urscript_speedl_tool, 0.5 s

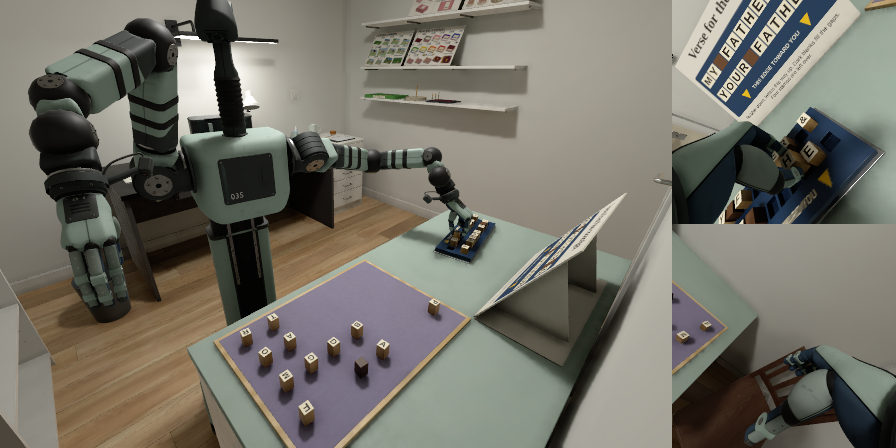R -306 258 356, 0 100 0, 52 0 -86, 81, tips 13 -10 103, 18 89 104, 3 90 105, -11 90 102. L 409 507 931, -1 100 0, -77 -1 63, 7, tips 14 -26 104, 13 -53 105, 5 -38 52, -8 -36 47. Base. Camera 561, 0 45 89, 100 1 0

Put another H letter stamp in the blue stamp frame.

speedl(in_tool([0.000, 0.000, 0.000, 0.00, 0.00, 0.00]), a=5) # right
rq_move(0) # right
set_thumb([0.000, 0.000, 0.000]) # right
set_index([0.000, 0.000, 0.000]) # right
set_middle([0.000, 0.000, 0.000]) # right
set_ring([0.000, 0.000, 0.000]) # right
speedl(in_tool([-0.008, 0.001, 0.009, 0.01, -0.01, 0.00]), a=5) # left
rq_move(255) # left
set_thumb([-0.002, 0.004, 0.000]) # left
set_index([-0.001, -0.002, 0.002]) # left
set_middle([0.000, 0.000, 0.000]) # left
set_ring([0.000, 0.000, 0.000]) # left
set_base([0.000, 0.000, 0.000])
